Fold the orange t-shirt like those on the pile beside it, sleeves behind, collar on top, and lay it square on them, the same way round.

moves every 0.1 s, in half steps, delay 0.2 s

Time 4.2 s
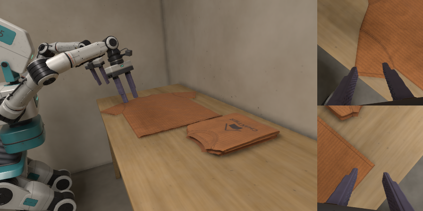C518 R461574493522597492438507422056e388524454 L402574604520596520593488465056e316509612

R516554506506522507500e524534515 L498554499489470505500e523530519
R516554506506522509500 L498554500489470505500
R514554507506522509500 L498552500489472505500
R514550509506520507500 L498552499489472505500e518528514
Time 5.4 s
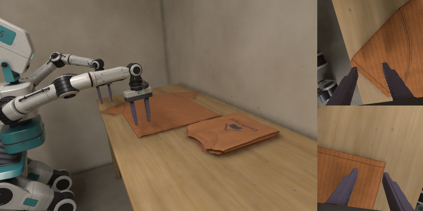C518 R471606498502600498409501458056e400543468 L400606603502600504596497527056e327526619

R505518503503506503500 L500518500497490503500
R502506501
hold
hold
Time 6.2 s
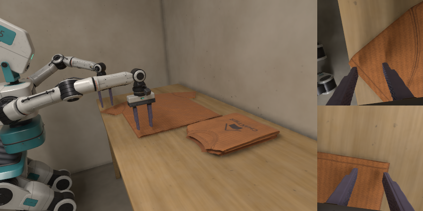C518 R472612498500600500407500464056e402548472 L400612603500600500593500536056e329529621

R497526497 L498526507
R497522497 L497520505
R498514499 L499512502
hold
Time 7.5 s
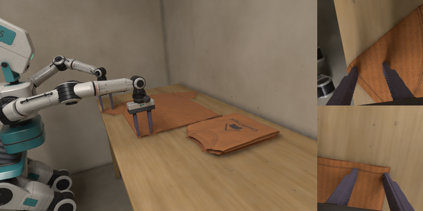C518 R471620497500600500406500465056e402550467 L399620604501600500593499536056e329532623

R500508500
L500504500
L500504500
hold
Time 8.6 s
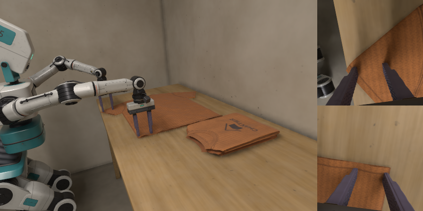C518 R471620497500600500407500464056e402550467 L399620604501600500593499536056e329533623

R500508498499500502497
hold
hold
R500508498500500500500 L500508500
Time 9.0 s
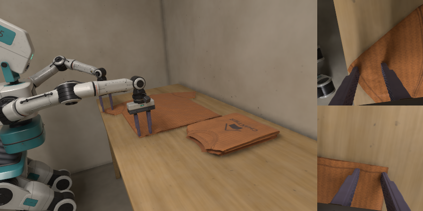C518 R471620497501600500406501465048e402550467 L399620604501600500593499536050e329533623

hold
hold
R500508498499500502503 L502506500
hold
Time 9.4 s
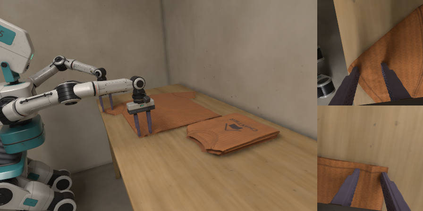C518 R471620497501600500406501465048e402550467 L399620604501600500593499536050e329533623

hold
L500508500
hold
R500508498500500500497
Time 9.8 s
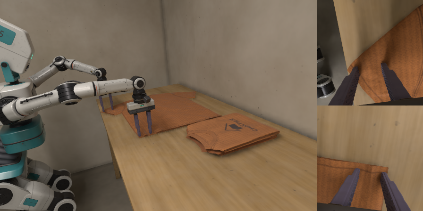C518 R471620497500600500406500465050e402551467 L399620604501600500593499536050e329533623

L500506500
R500510498
hold
hold
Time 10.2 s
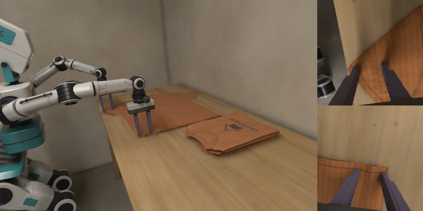C518 R471620497501600500407501464048e402550466 L399620604501600500593499536050e329533623

L502508500
R500508500
R500508500499500502503
L500506500
R500510498
R500510498500500500500
R500510498500500500497
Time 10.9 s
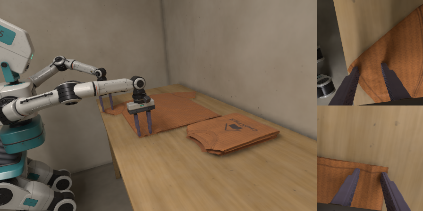C518 R471620497500600500406500465051e402551467 L399620604501600500593499536050e329533623

R500508498 L500508500
hold
hold
hold
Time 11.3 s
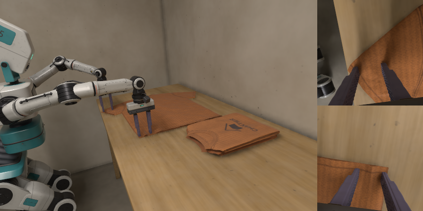C518 R471620497501600500407501464048e402550466 L399620604501600500593499536050e329533623

hold
hold
R500510498499500502503
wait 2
R500508498
R500508498500500500503
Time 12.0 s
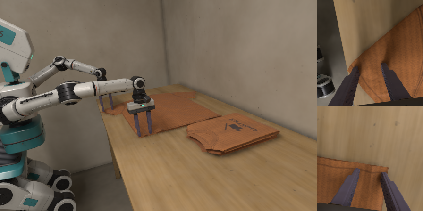C518 R471620497501600500407500464048e402551467 L399620604501600500593499536050e329533623

R500508500500500500497
hold
L500506500
R500508498499500502509
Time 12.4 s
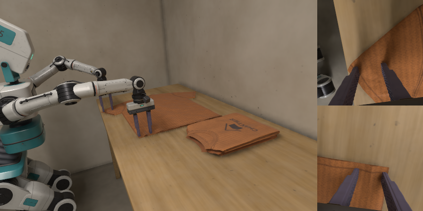C518 R471620497501600500407501464051e402550466 L399620604501600500593499536050e329533623

L502508500
hold
R500508500500500500500
hold
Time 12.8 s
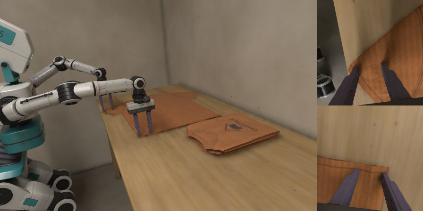C518 R471620497500600500407500464051e402551467 L399620604501600500593499536050e329533623

L500506500
hold
L500508500
hold
R500508498500500502494 L500508500500500500494
hold
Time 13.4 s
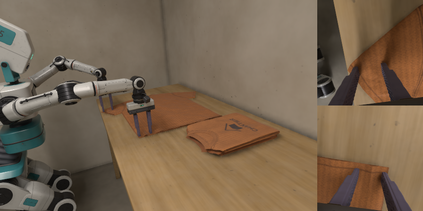C518 R471620497501600500407501464050e402550467 L399620604501600500593499536050e329533623

L500508500500500500494
hold
L502508500500500500497
R500508498498500500497
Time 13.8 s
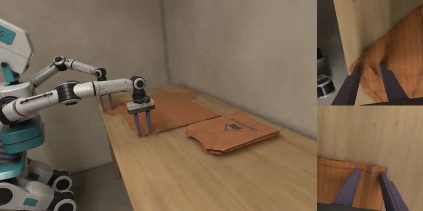C518 R471620497501600500407501464044e402550467 L399620604501600500593499536044e329533623

hold
hold
R500506498500500502496 L500506500500500500496
L500508500
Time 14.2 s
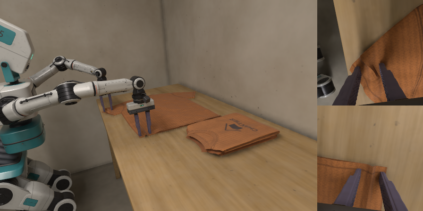C518 R471620497501600500407501464041e402550467 L399620604501600500593499536041e329533623

R500508498
hold
R500508498498500500494 L500508500500500500494
hold
L500508500502500501497
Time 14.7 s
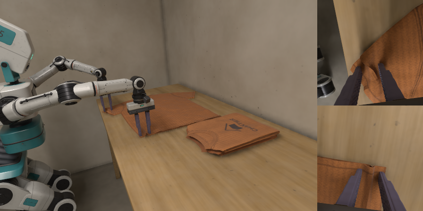C518 R471620497501600500407501464037e402550466 L399620604501600500593499536037e329533623

hold
L500508502500500500500
hold
R500510498
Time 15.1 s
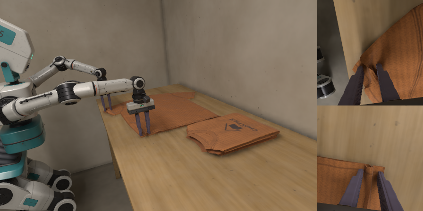C518 R471620497501600500407501464032e402550466 L399620604501600501593499536029e329533623

hold
R500508498500502502497 L500508500500500500503
R500508498500500502490
R500510498499500502490
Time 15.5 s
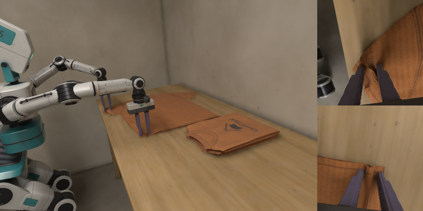C518 R471620497501600500407501464032e402550466 L399620604501600500593499536029e329533623

R500510498498500500490
R500508498498500500509 L500510500500500502497
hold
L500508500
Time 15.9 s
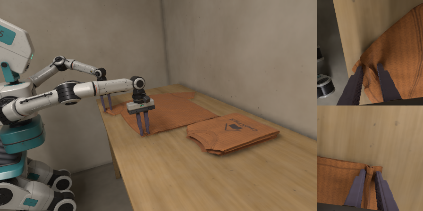C518 R471620497501600500407501465022e402550467 L399620604501600500593499536032e329533623

R500508498500500502500 L500508500500500500509
hold
hold
R500510498498500500494 L500508502500500500494
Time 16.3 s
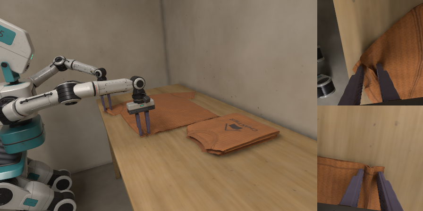C518 R471620497501600500407501464031e402550467 L399620604501600500593499536029e329533623

hold
L500510500
R500508498500500502500
hold
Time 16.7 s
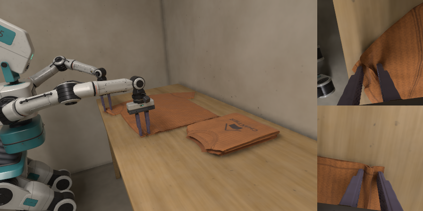C518 R471620497501600500407501464031e402550466 L399620604501600500593499536031e329533623

R500510498
R500510498499500502494 L499508502500500502494
hold
R500510498498500500497
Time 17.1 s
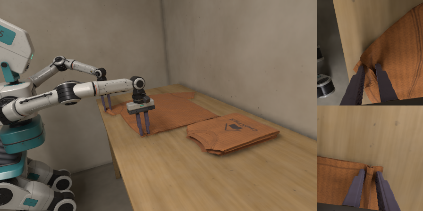C518 R471620497501600500407501464019e402550466 L399620604501600500593499536019e329533623

hold
R500508498 L500510500
hold
R500510498500500502500
hold
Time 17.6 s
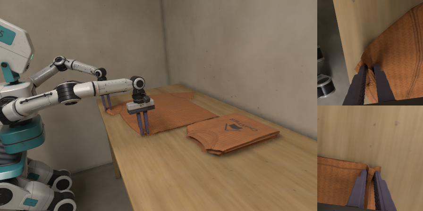C518 R471620497501600500407501464017e402550466 L399620604501600500593499536019e329533623

R500508498499500502503
hold
hold
R500510498 L500508502
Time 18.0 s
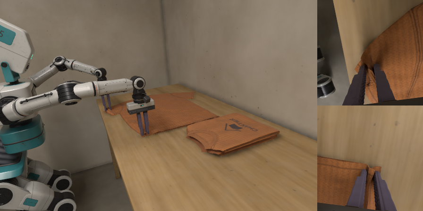C518 R471620497501600500407500464017e402551467 L399620604501600500593500536019e329533623

hold
R500508498500500500497
hold
L500510500
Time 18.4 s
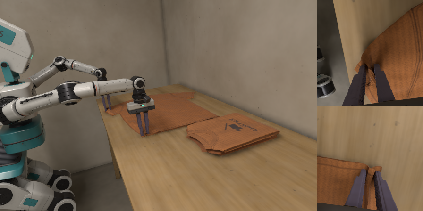C518 R471620497501600500407501464020e402551467 L399620604500600500593500536019e329533623

R500508498499500502509
hold
L500508502
hold
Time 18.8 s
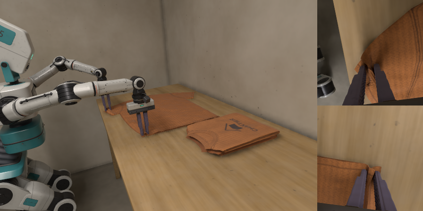C518 R471620497501600500407501464017e402550467 L399620604501600500593500536019e329533623

R500510500
hold
L500510500
R500508498
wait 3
L500508500
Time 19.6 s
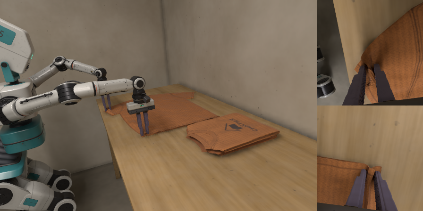C518 R471620497501600500407500464019e402551467 L399620604501600500593500536019e329533623

R500510500
hold
hold
R500508498
L500510500
hold
hold
R502510500
L500508502
hold
hold
R500508498 L500510500
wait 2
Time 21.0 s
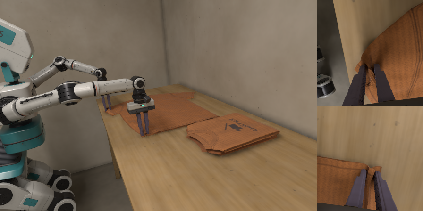C518 R471620497500600500407500464019e402551467 L399620604501600500593500536019e329533623

hold
hold
L500508502
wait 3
L500510500
R500510500
R500510500500500500494 L500508500500500500493
hold
L500510500
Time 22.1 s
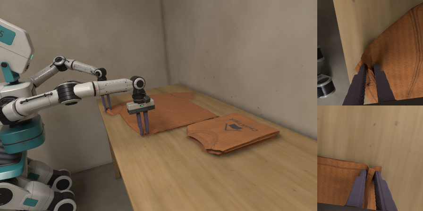C518 R471620497501600500407501464019e402551467 L399620604501600500593500536019e329533623

R500508498 L500510502500500500504
hold
R500510498499500502497
L500508500
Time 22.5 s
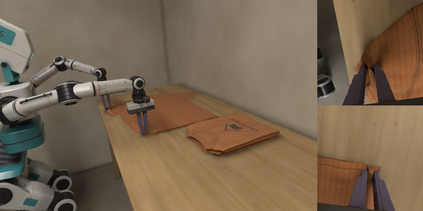C518 R471620497501600500407501464013e402550466 L399620604501600500593499536019e329533623

hold
L500510500502500501497
hold
R500508498
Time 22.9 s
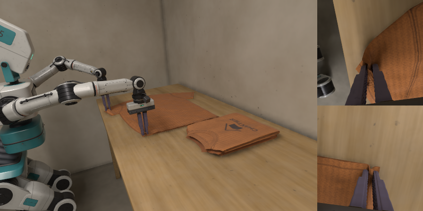C518 R471620497501600500407501464010e402551467 L399620604501600500593499536013e329533624

R500508498500500500503 L500508502500500500509
R500508498500500500497 L499508502500500500497
hold
R501508498499500502500
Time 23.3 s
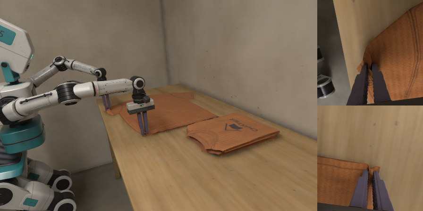C518 R471620497501600500407501464010e402550466 L399620604501600500593499536011e329533623

L500510500
R500510498498500500495 L500510500500500502495
hold
R500508498
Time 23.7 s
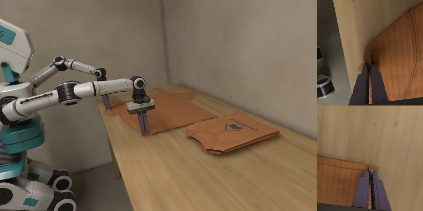C518 R471620497501600500407501464004e402551467 L399620604501600500593499536003e329533623

hold
hold
hold
L500508500
R500510498
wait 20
R500504498499500502500 L498502500
R500498498499500504500 L498498500499502502500
R493498496 L491496498
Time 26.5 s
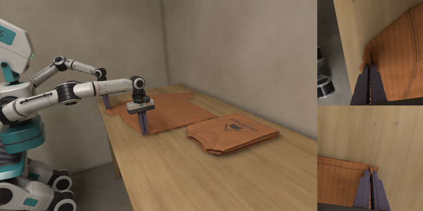C518 R471620497501600500407501464004e402550466 L399620604501600500593499536003e329533623

R484496494 L484492494e489498513
R477490489 L477486491e482496521
R472486488 L473484490e480490519
R468488487 L469484489
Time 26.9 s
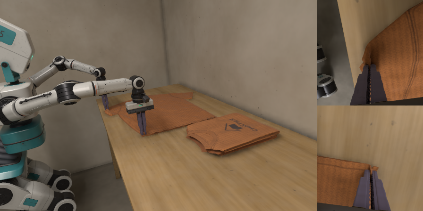C518 R469620496499600499407499464004e402550465 L397619603500600500594500535003e328533624

R466490486 L466488486
R461496485 L461494485
R459498483 L459498485
R457500484 L457500484
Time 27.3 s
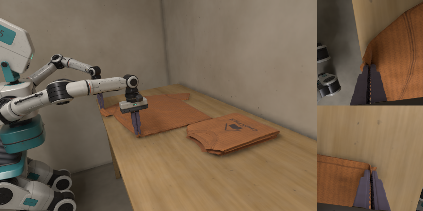C518 R462617494500600500407500464004e399546455 L390616601500600500594500535003e323530628

R455500482 L455500482
R453502483 L453500483
R453500483 L453500483499500502500e473482507
R455500482 L453502483
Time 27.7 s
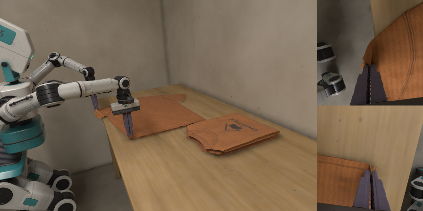C518 R452617490500600500407500464004e395544444 L380616597500600500594500535003e318526631

R455500482 L455500482
R456500482e480516460 L455500484
R457500484 L457500484
R461500485 L461500485
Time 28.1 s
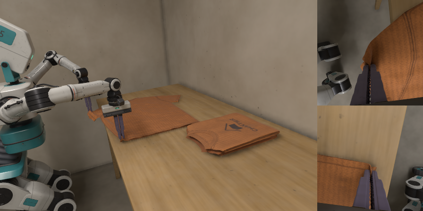C518 R442617486500600500407500464004e390545434 L370616593500600500594500535003e312523632

R464500486 L464500486
R468500487 L468500487
R470500489 L470500489
R475500492 L475500492
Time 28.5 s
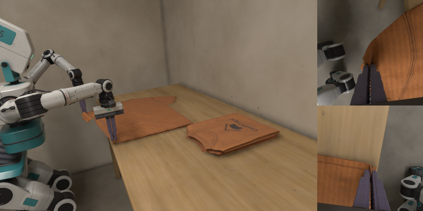C518 R434617483500600500407499464004e385549427 L362616590500600500594501535003e308520634

R482500492 L482500492
R491500496 L489500497
hold
L500502500500500500500
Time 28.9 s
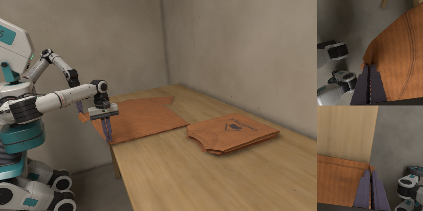C518 R429617481499600500407499464004e383550423 L357616588499600500594501535003e306519634

hold
L500500500
hold
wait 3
R500498498 L502484501
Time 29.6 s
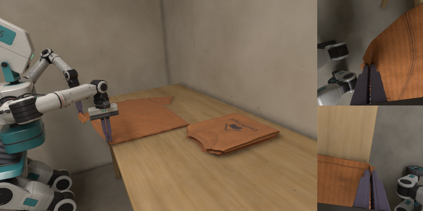C518 R429617481499600500407499464004e382550423 L357616588500600500594501535003e305519634

R500494498500502502500 L504468501502498500500
R500492500499502504500 L507462502e488484493
R502490501498500507500 L509462504500500502500e490486492
R505488503498500507500 L514458505e495492495
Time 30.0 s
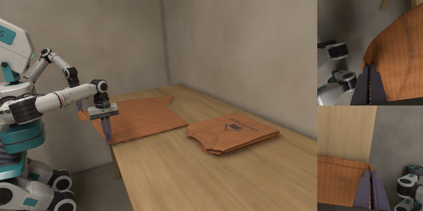C518 R429616481498600500406498465004e382550423 L358612588500600500593500536003e304518634

R505488503498500507500 L518452506499500502500e497492497
R507488502496500509500 L525450510499500502500e502494493
R509486502496500509500 L532450513499500504500e510496489
R511486503497500511500 L539452515e515498486
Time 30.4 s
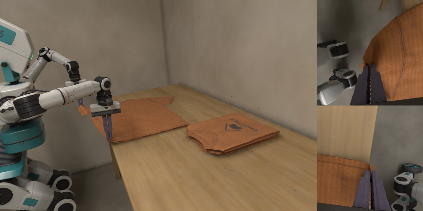C518 R429614481494600498407493465004e385548426 L360603589499600500593501536003e303516633

R514486505497500511500 L543452516500500502500e521498485
R516488506494500510500 L550456519499500502500e527500483
R516490506494500510500 L555462522499500502500
R516492506496500509500 L557468521
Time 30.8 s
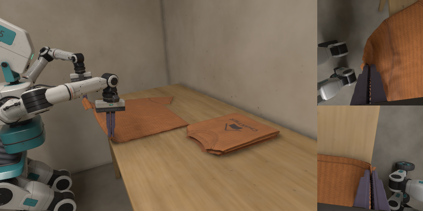C518 R432611482485599495408484465004e388546432 L370591593496600499593504536003e306515630

R518492506496500509500 L557472521500500502500
R516494506496500509500 L557478521500500502500
R516496506498500509500 L555486522500500502500
R514498505498500507500 L548490519
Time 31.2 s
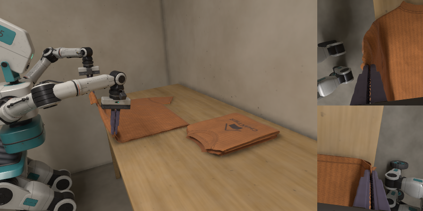C518 R436609484478597492409476466004e393544440 L382584598494600498593507536003e314517625

R514498505497500505500 L543494516500500500500
R512500505497500505500 L536496514
R509500504497500505500 L530498511500500502500
L516500506
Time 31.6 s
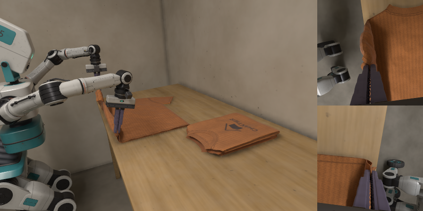C518 R439608485473596490410471466004e396544447 L392582602493600497593508536003e323521620

hold
L500500502
hold
hold
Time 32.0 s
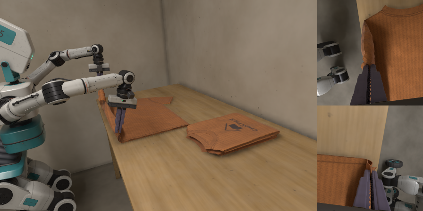C518 R440608485471595489411469467004e397544451 L395582603492600497593509536003e327524617

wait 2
L498500499 B501500500
R498500499 L496500499 B502500500
R493500498 L494498499 B503500499
R491500496 L493498496 B504500499
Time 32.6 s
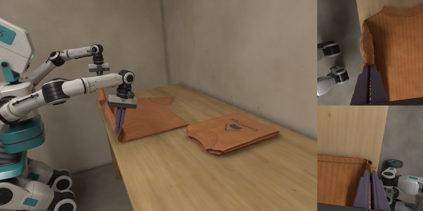C518 R440608485472595489411470467004e397544450 L395582603492600498593508536003e327523617

R491500496 L490500494 B505500498
R491500496 L488500495 B506500498
R489500497500498502500 L485500496e485488506 B507500498
R485500497 L483500496 B508500498
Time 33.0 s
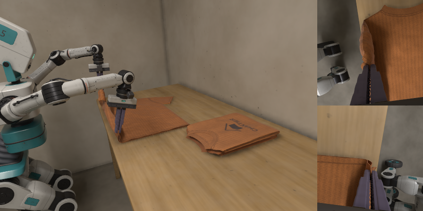C518 R440608485472595489411470467004e398544449 L395582602492600498593508536003e327523619

R483500496 L481500496498500500500 B510500498
R485500496e490492486 L480500495 B511500498
R482500494 L478500493500498500500 B511500497
R480500495 L475500492 B511500497
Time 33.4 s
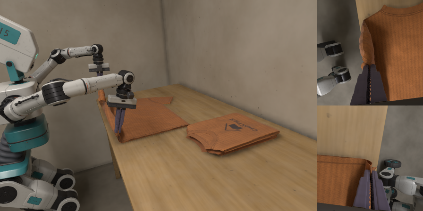C518 R440608485471595490411470467004e399544447 L395582603492600497593508535003e328520622

R478500493500498500500 L475498492 B512500497
R478500495 L474500494 B513500497
R478498493 L471500493499498502500 B514500496
R476498494 L469500491 B515500496
